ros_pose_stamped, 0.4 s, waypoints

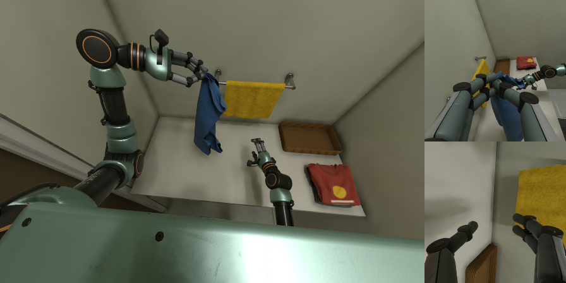R 513 -180 159, 88 21 -42, 41 11 91, 60, tips 0 -39 146, 12 38 147, -12 38 147. L 509 74 550, 29 -88 -38, -93 -16 -33, 0, tips 0 3 144, 12 -6 147, -12 2 142. Base. Head 5 57. Camera 123 6 790, 54 5 -84, 9 -100 0
right_pose: {position: {x: 0.5127, y: -0.1796, z: 0.1592}, orientation: {x: 0.521, y: 0.664, z: 0.419, w: 0.335}}
right_gripper: {position: 0.0600}
right_thumb: {thumb_x: 0.0000, thumb_y: -0.0392, thumb_z: 0.1458}
right_index: {index_x: 0.0115, index_y: 0.0378, index_z: 0.1467}
right_middle: {middle_x: -0.0115, middle_y: 0.0379, middle_z: 0.1466}
left_pose: {position: {x: 0.5094, y: 0.0735, z: 0.5501}, orientation: {x: 0.572, y: -0.602, z: 0.503, w: 0.239}}
left_gripper: {position: 0.0000}
left_thumb: {thumb_x: 0.0000, thumb_y: 0.0031, thumb_z: 0.1443}
left_index: {index_x: 0.0115, index_y: -0.0055, index_z: 0.1472}
left_middle: {middle_x: -0.0115, middle_y: 0.0025, middle_z: 0.1424}
base: {forward: 0.0000, left: 0.0000, turn_left: 0.000}
head: {pan: 0.087, tilt: 0.995}

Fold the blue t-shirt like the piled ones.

right_gripper: {position: 0.0602}
right_thumb: {thumb_x: 0.0000, thumb_y: -0.0395, thumb_z: 0.1458}
right_index: {index_x: 0.0115, index_y: 0.0382, index_z: 0.1468}
right_middle: {middle_x: -0.0115, middle_y: 0.0383, middle_z: 0.1466}
left_pose: {position: {x: 0.5093, y: 0.0735, z: 0.5503}, orientation: {x: 0.572, y: -0.602, z: 0.504, w: 0.240}}
left_thumb: {thumb_x: 0.0000, thumb_y: -0.0236, thumb_z: 0.1264}
left_index: {index_x: 0.0115, index_y: 0.0196, index_z: 0.1328}
left_middle: {middle_x: -0.0115, middle_y: 0.0144, middle_z: 0.1348}
base: {forward: -0.0001, left: -0.0002, turn_left: 0.000}
